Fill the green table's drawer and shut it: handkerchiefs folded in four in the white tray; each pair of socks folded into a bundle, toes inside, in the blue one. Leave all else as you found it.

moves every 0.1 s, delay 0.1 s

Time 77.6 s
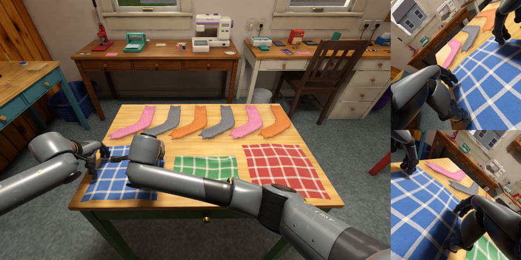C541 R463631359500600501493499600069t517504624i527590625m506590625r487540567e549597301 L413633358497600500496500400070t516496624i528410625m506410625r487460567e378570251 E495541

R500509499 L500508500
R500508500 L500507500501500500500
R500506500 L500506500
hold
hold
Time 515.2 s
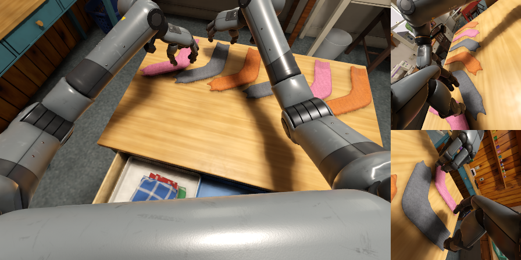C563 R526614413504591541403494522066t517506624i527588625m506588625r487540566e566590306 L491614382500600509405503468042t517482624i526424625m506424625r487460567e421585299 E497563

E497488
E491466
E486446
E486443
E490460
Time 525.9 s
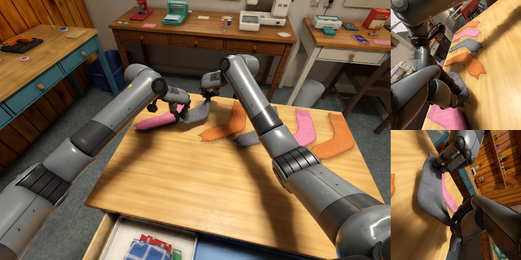C549 R515617411502591541402494517000t517540622i524557624m506553623r486543556e561593307 L488620378499600510407503462000t516464625i524448625m506450626r486457556e421588291 E493549

hold
R506499499 L506499499
R512498497 L512498498
R517498496 L516498497
R518499496 L517498496
R520499497 L519499495
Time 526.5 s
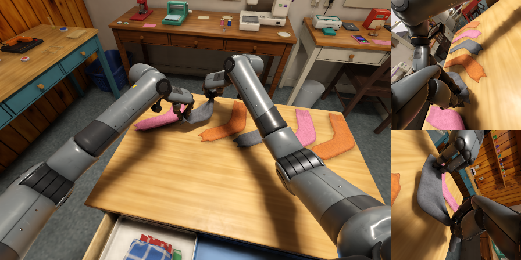C549 R520617410501591541402494517000t517540622i524557624m506553623r486543556e565594305 L493619377499600509408503462000t516464625i524448625m506450626r486457556e424588292 E493549

R521498496 L521499495
R522498495 L523499496
R524499495 L524498495
R525499495 L525499495
R526500495 L525499495
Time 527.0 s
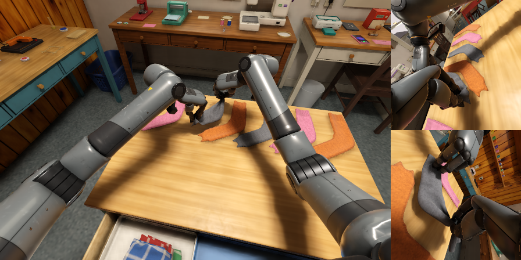C549 R532616407502591541402494517000t517540622i524557624m506553623r486543556e572596302 L505619375499600509407503462000t516464625i524448625m506450626r486457556e430588294 E493549

R526499495 L526500495
R528500494 L527500494
R528500494 L528500494
R528499495 L528500494
R527500494500500501500e509502494 L528500494e512493506
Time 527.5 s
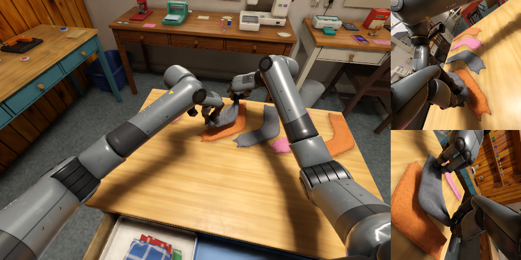C549 R546616404501591541402494517000t517540622i524557624m506553623r486543556e579596299 L519619372499600509407503462000t516464625i524448625m506450626r486457556e439588296 E493549

R528500494 L528500494e509488509
R528502494500500500500 L527502494t502483495m500508496e508487509
R527502495 L527502494500500499500t502484495e510488508
R526503495 L526503495t502482494i499511496m500509495e514492505
R526503495 L525503495t503479493i499512496m500510495
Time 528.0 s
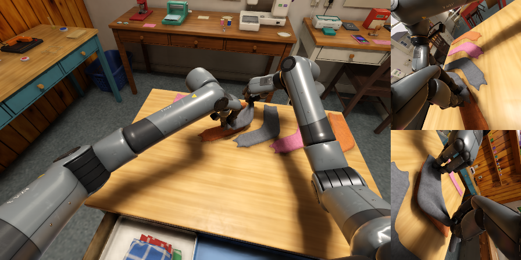C549 R560617402501591541402493517000t517540622i524557624m506553623r486543556e583597296 L533619369499600510407503462000t516464625i524448625m506450626r486457556e443582300 E493549

R525504494 L525504495t502484495i499509497m500508496
R524504495 L524504495
R522504495 L522504495
R521504496 L521504496500500500500
R519504496 L519504496
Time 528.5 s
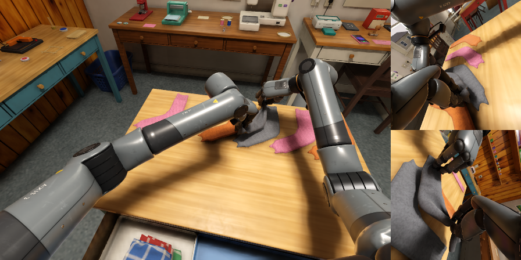C549 R574619399501591541402493517000t517540622i524557624m506553623r486543556e589596293 L547622367499600509407503462000t516464625i524448625m506450626r486457556e455581300 E493549

R518504496 L518504496
R516503496 L516504497e511495500
R513503497 L513502497e508493502
R507502498 L507501498
hold
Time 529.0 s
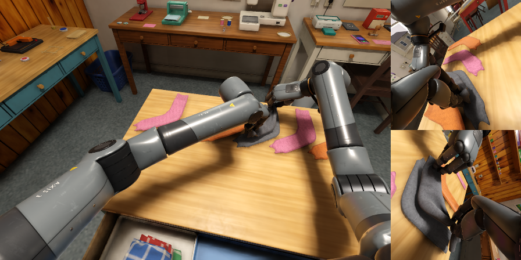C549 R582621397501591541402493517000t517540622i524557624m506553623r486543556e591595292 L556623365499600509407503462000t516464625i524448625m506450626r486457556e460578301 E493549

R500499500
hold
hold
hold
hold
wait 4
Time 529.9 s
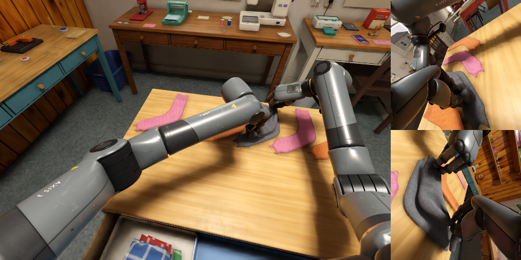C549 R583621397501591541402493517000t517540622i524557624m506553623r486543556e592595292 L556624365499600509407503462000t516464625i524448625m506450626r486457556e460578301 E493549

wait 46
R501502499 L502501498
R503504497 L503503497e500497502
R504505497 L504505497e499495503
R504505497 L504505498e500495502
R503506497 L503507497e500497501
R502506497 L502507497e500498501
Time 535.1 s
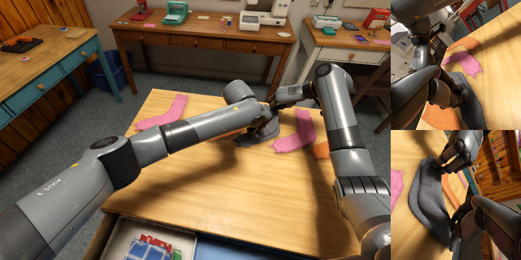C549 R584623396501591541402493517000t517540622i524557624m506553623r486543556e592596290 L558626364499600509408503462000t516464625i524448625m506450626r486457556e461576301 E493549

R501507499 L501507498e499497502
R500507500 L500507499e499497502
R499507501 L499507501
R498507501 L498507502
R497506502 L498507502
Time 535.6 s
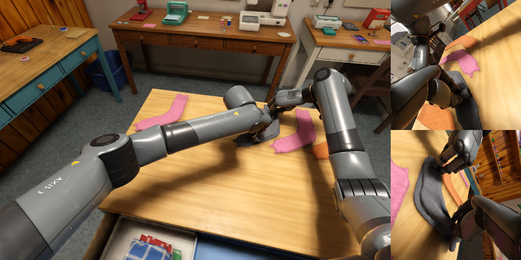C549 R585627396501591541402493517000t517540622i524557624m506553623r486543556e592597290 L558630364499600510407503462000t516464625i524448625m506450626r486457556e460576302 E493549

R497505502 L497507502
R497505502 L496506502
R497504502 L496504502
R498502502 L498502502
R499500501
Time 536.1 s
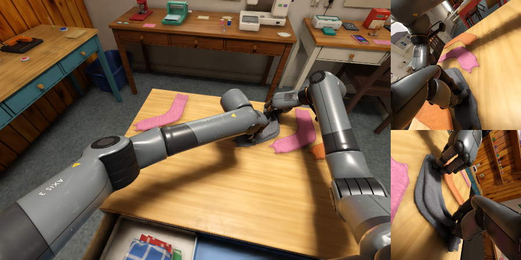C549 R583630397501591541402493517000t517540622i524557624m506553623r486543556e591597291 L556633365499600509407503462000t516464625i524448625m506450626r486457556e460577301 E493549

hold
hold
hold
L497500499
Rt500501500i500500499m500503501r500499501 L495500498t502489496i500504498m500503497r500500501
Rt500484502i501515501m500518502r500499505 L495500498t501504499i501490501m500488500r500501505
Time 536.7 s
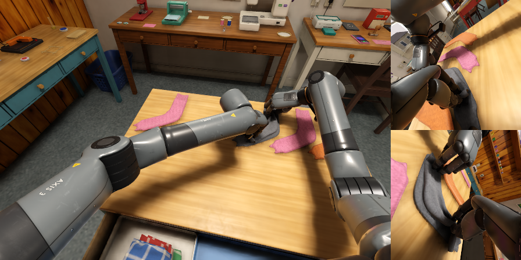C549 R583630397501591541402493517000t517540622i524557624m506553623r486543556e590597291 L556633365499600510407503462000t516464625i524448625m506450626r486457556e460577301 E493549

Rt499469502i502523501m500531502r500498509 L496500498t501517499i502479500m500478499r500503507
Rt500468501i502526501m500526501 L496500498t500522500i502476500m500474500r500501506
Ri502519499m500519499r500499505 L497500498t500518500i502482499m500481499r500500506
Ri501510499m500508499r500500503 L497500499t500508500m500491499r500500504
L496500499
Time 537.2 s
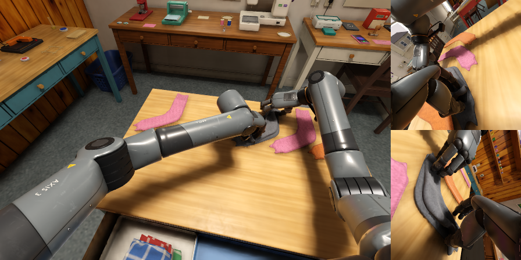C549 R583630397501591541402493517062t517508624i527586625m506586625r487540566e590597291 L554633364499600510407503462044t517483624i526424625m506423625r487459565e457578302 E493549

Rr500500501 L497500499
L498500499
L498499499
hold
hold
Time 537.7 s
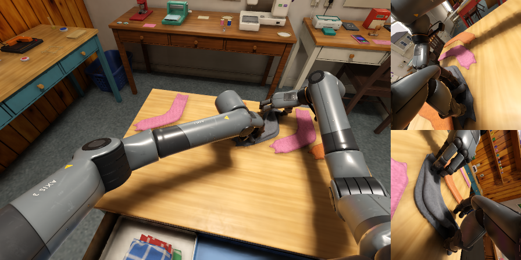C549 R583630397501591541402493517066t517506623i527588625m506588625r487541567e590597291 L552633363499600510407503462046t517484624i526422625m506422624r487460566e455578302 E493549

hold
R500499500 L500498499
R500498500 L500496499
R500495500 L500493500
R500493500 L500491500
R500491500 L500491500
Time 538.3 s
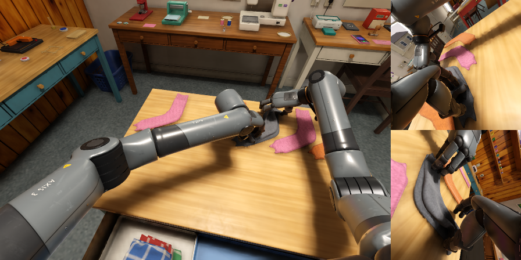C549 R583628397501591541402493517066t517506623i527588625m506588625r487541567e591597291 L552631363499600510407503462046t517484624i526422625m506422624r487460566e454578302 E493549

R499489499 L499493500
R499487500 L499495500
R500487500 L500497500
R500491500
hold
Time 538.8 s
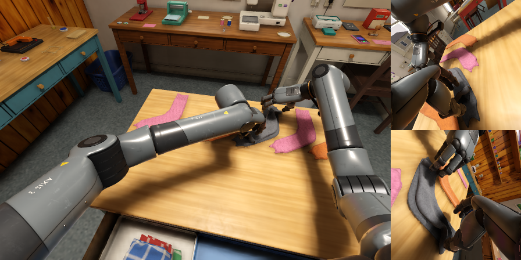C549 R583623397501591541402494517066t517506623i527588625m506588625r487541567e591596292 L552628363499600510408503462046t517484624i526422625m506422624r487460566e454577302 E493549

hold
R502493497 L500502499
R505486493 L500503499499500499500
R507482490 L500505499
R508482488 L500506500
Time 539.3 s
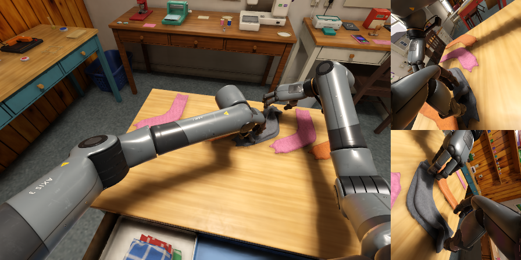C549 R584618395501591541402494517066t517506623i527588625m506588625r487541567e593595290 L552629363500600509408503462046t517484624i526422625m506422624r487460566e454577302 E493549

R509485485499501501500 L499507500500500499500
R510489484499503502500 L499507500
R511491481498505502500 L499507500499500499500
R512492479497506503500 L500507499499500499500
R512493477496507503500 L500506499
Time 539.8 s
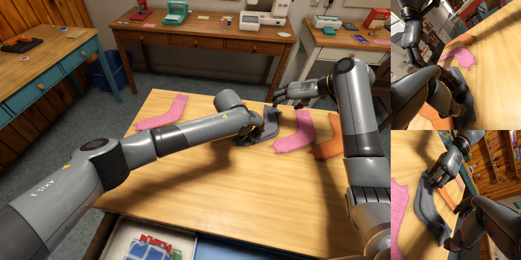C549 R589612386501592539403492522066t517506623i527588625m506588625r487541567e598598283 L552633363502600508408504462046t517484624i526422625m506422624r487460566e454579301 E493549

R512494475496507504500 L500506499500500499500
R512494473497507504500 L500506500
R512495472497507503500e502510480 L500505500500500499500
R513496471496507503500
R513497471496507504500
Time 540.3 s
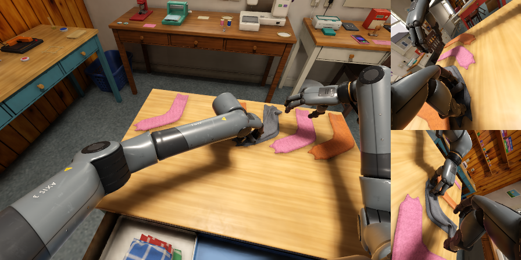C548 R596609372500594534407487536066t517506623i527588625m506588625r487541567e600603272 L552634363503600508408506462046t516485624i526422625m506422624r487460566e455580301 E493549

R513497470496507504500 Lt501500500
R512498469496507503500 L499504500
R512498470496506503500
R511499471497506503500
R510499472497505503500
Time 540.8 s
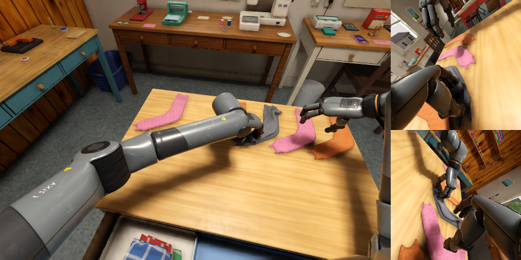C549 R603607356498596528414484548066t517506623i527588625m506588625r487541567e601606259 L552634363503600507408506462046t516484624i526422625m506422624r487460566e455580301 E493549

R509500473497505503500
R509500476497504502500 Lt502500500
R507500480498503502500
R504500489499502501500 Lt502501500
hold
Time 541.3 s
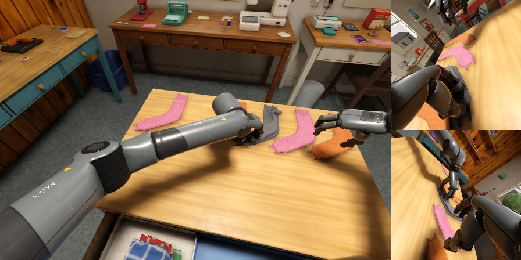C549 R607607343496597525419482555066t517506623i527588625m506588625r487541567e600608250 L552634363503600507408506462046t516484623i526422625m506422624r487460566e454580301 E493549

hold
Li500500499
hold
hold
hold
Li500500501
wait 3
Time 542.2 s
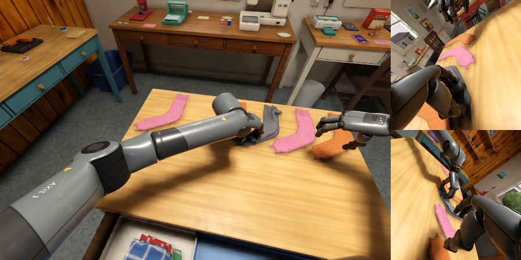C549 R607607342496597524419483556066t517506623i527588625m506588625r487541567e600608250 L552634363503600508408506462046t517484624i526422625m506422624r487460566e454580301 E493549

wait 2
Lt502501501
Li500501500
hold
L500504500t501497500i500504500m500503500
L502504501t500495500i500505500m500504500
L504504502i499506500m500504501
L505504502i499506500m500504501
L504504502t501495500i499506500m500505500
L504504502t501495500i499506500m500506500
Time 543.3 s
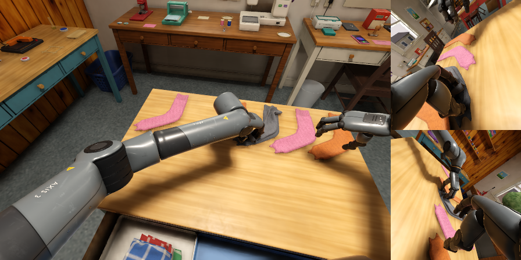C549 R607607342496597524419483556066t517506623i527588625m506588625r487541567e600608250 L554634363503600507408505462039t516483624i526428625m506426625r487460566e456580301 E493549

L503504502t501494500i499506500m500506500
L503504502t501494500i499506500m500505500
L503504502t501493500i499506500m500506500
L503504502t501493500i499506500m500506500
L503504502t501493500i499507500m500506500
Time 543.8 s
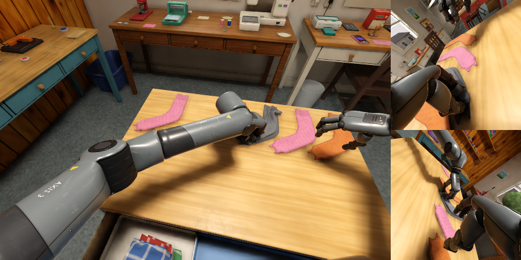C549 R607607342496597524419483556066t517506623i527588625m506588625r487541567e600608250 L556634364503600507408506462024t516477624i525438625m506436625r487460566e459579301 E493549

L503504502t501493499i499507499m500506499e503495502
Lt500492499i499507499m500506499e502493504
L500504501t500493500i499507500m500505500
Lm500504500
Lt501494500i499506499m500505500
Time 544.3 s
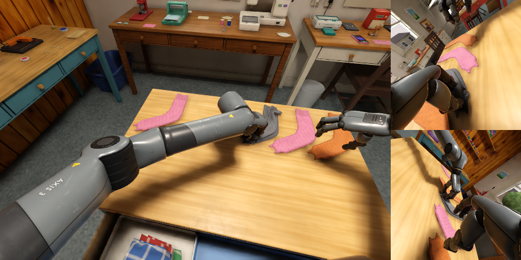C549 R607607342496597524419483556066t517506623i527588625m506588625r487541567e600608250 L557634365504600508408506462007t516469624i524447625m506444625r487460566e460577302 E493549

Lt501492499m500505500
Lt501492499m500505500
Lt501496499i500502499m500506499
Lt501489497i499506498m500504498
Lt502480494i499511496m500507496r500500497
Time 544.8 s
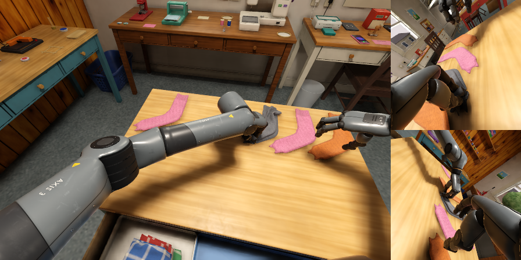C549 R607607342496597524419483556066t517506623i527588625m506588625r487541567e600608250 L557634365504600508408506462001t516467625i524448625m506449625r487460566e460577302 E493549

Lt504472489i499515494m500511493
Lr500500497
Lt504472489i499515494r500500497
Lr500500497
Lr500500497
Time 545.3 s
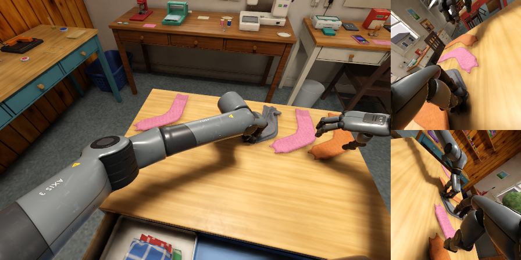C549 R607607342496597524419483556066t517506623i527588625m506588625r487541567e600608250 L557635365504600508408506462000t516465624i524449625m506450624r487460562e460577302 E493549

Lm500511494r500500497
hold
Lr500499498
L499501501r500499498
L500497501
R500500500 L502493501r500499499
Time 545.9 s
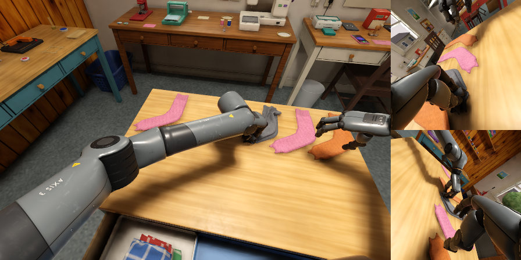C549 R607607342496597524419483556066t517506623i527588625m506588625r487541567e600608250 L557634365503600507408506462000t516465624i524450625m506450624r487459557e460576302 E493549

L503488501
L503486501r500499499
L503485501
L503486501
L503487501
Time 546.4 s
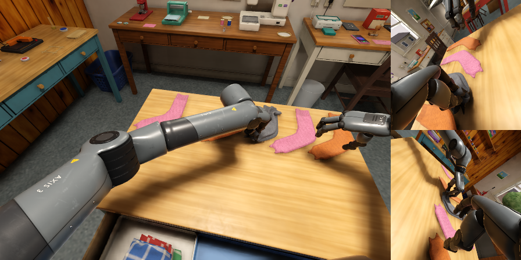C549 R607607342496597524419483556066t517506623i527588625m506588625r487541567e600608250 L558627365503600507408506462000t516465624i524450625m506450624r486458556e461573303 E493549

L503488501
L503489500
L501494500
hold
hold
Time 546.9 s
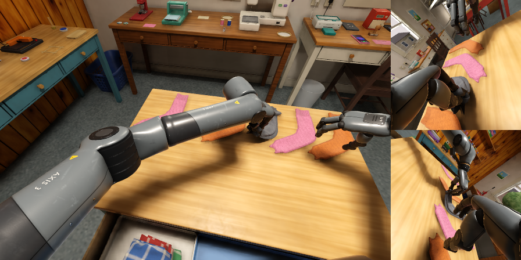C549 R607607342496597524419483556066t517506623i527588625m506588625r487541567e600608250 L559623366503600507408506462000t516465624i524450625m506450624r486458556e461572303 E493549

hold
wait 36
L498496498499498500500
L496493496499496501500
L495491494499494501500
L495491493499493501500
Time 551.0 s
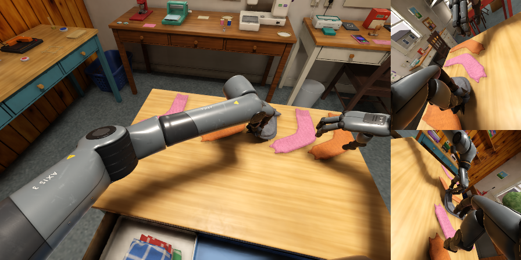C549 R607607342496597524419483556066t517506623i527588625m506588625r487541567e600608250 L558621364502600506410504457000t516465624i524450625m506450625r486458556e459572304 E493549

L495491492498493501500
L495491491498493502500
L495493489498492502500
L494495488498492502500
L494497485499494501500
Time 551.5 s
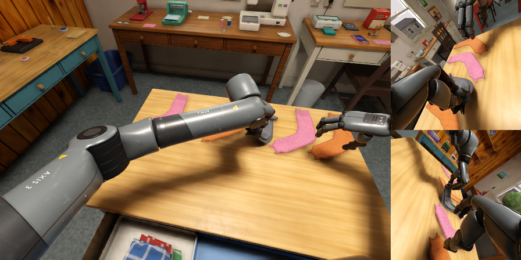C549 R607607342496597524419483556066t517506623i527588625m506588625r487541567e600608250 L555617359498600503417500444000t515465624i524450625m506450625r486458556e454573304 E493549

L494498483499496500500
L493499481499497500500e485504499
L494498479499497500500
L494499477499496500500
L494499475499496499500
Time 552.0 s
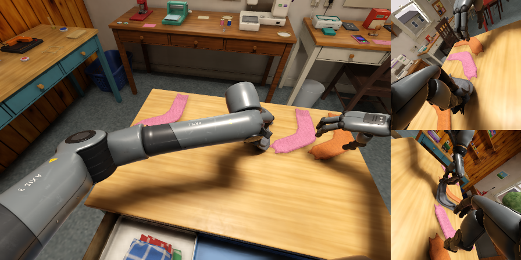C549 R607607342496597524419483556066t517506623i527588625m506588625r487541567e600608250 L552616350499600502421500439000t515465624i524450625m506450625r486458556e449575304 E493549

L493499474499497499500
L493499474499497500500
L493500474499496500500
L493500475499496500500
L492500477499497500500
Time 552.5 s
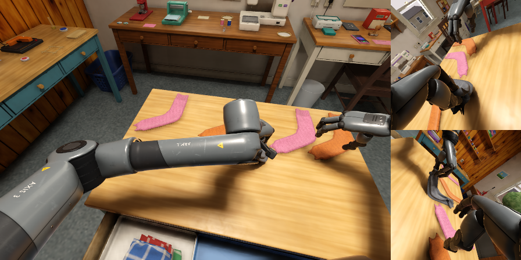C549 R607607342496597524419483556066t517506623i527588625m506588625r487541567e600608250 L549615336500600501425501434000t515465624i524450625m506450625r486458556e442580301 E493549

L491500478499498500500
L490501478
L489500479e488502497
L488500481
L488500482
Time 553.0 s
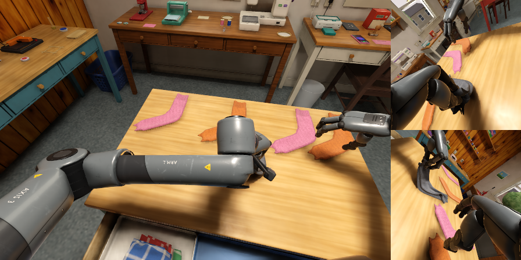C549 R607607342496597524419483556066t517506623i527588625m506588625r487541567e600608250 L543615323500600500427501432000t515465624i524450625m506450625r486458556e435584298 E493549

L488501483
L487500484
L487500485
L488500486
L488500487
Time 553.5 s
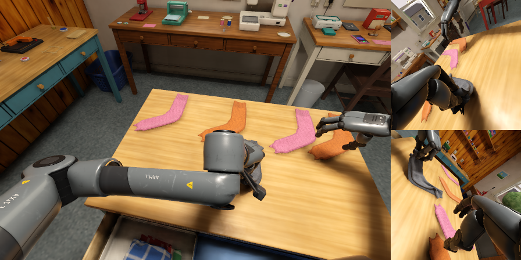C549 R607607342496597524419483556066t517506623i527588625m506588625r487541567e600608250 L537615316500600500427500432000t515465624i524450625m506450625r486458556e429586296 E493549

L489500488
L490500490
L492500492
L495500495
hold
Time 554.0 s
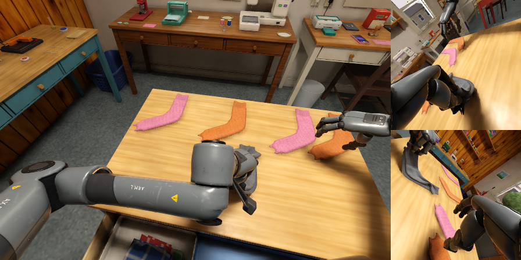C549 R607607342496597524419483556066t517506623i527588625m506588625r487541567e600608250 L532615310500600500427500432000t515465624i524450625m506450625r486458556e424587293 E493549

hold
hold
hold
L503499502499499501500
L505498505498497502500
L507498507498495503500
